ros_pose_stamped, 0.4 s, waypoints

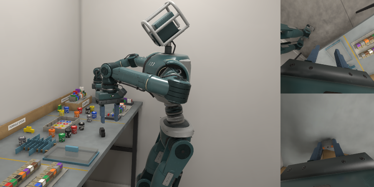R 446 -605 921, 1 1 -100, -23 97 1, 35. L 327 370 1080, -1 0 -100, 90 43 -1, 50. Base. Camera 298 1497 1457, -8 -97 -23, -100 8 4
right_pose: {position: {x: 0.4462, y: -0.6051, z: 0.9208}, orientation: {x: -0.115, y: 0.993, z: 0.004, w: 0.005}}
right_gripper: {position: 0.0350}
left_pose: {position: {x: 0.3267, y: 0.3704, z: 1.0798}, orientation: {x: -0.534, y: -0.846, z: 0.002, w: 0.006}}
left_gripper: {position: 0.0498}
base: {forward: 0.0000, left: 0.0000, turn_left: 0.000}

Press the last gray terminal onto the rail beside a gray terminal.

right_pose: {position: {x: 0.4445, y: -0.6039, z: 0.9475}, orientation: {x: -0.119, y: 0.993, z: 0.004, w: 0.005}}
right_gripper: {position: 0.0218}
left_pose: {position: {x: 0.3266, y: 0.3702, z: 1.0800}, orientation: {x: -0.534, y: -0.846, z: 0.002, w: 0.006}}
base: {forward: 0.0000, left: 0.0001, turn_left: 0.000}
